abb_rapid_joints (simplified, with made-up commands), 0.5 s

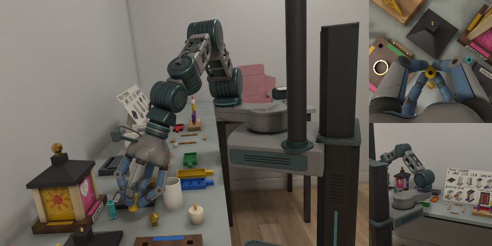R joints 11 -107 42 84 19 28 157, 259 535 95, 24 44 -87, 33 -87 -36, 19, tips 0 -19 156, 19 0 156, 0 19 157, -20 0 157. Torso joints 573. Base. Camera -180 995 431, 49 -83 -25, -87 -48 -11
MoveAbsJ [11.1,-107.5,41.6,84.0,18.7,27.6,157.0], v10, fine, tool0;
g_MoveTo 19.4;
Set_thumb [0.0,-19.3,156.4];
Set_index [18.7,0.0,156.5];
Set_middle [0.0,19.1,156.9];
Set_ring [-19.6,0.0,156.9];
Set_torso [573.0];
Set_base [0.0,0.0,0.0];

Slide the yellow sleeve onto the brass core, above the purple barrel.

MoveAbsJ [16.0,-111.9,27.1,90.4,20.9,36.9,156.1], v200, fine, tool0;
g_MoveTo 4.5;
Set_thumb [0.0,-16.5,155.1];
Set_index [13.2,0.0,154.0];
Set_middle [0.0,12.6,154.1];
Set_ring [-13.5,0.0,153.9];
